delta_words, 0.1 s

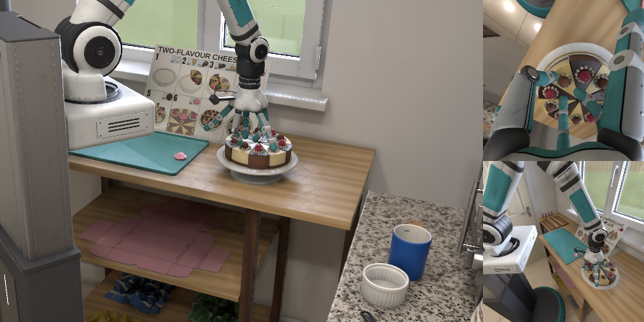R 48 592 1491, 0 100 0, 56 0 83, 38, tips 0 -28 146, 110 -36 132, 16 22 146, -16 22 146, -111 -36 130. Base. Camera 727, 2 41 91, 100 -6 0

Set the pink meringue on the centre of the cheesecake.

R left 21 up 21 away 13 ccw 5 open 10t500495500i502499497m503504501r497504501l499500499 B500500500
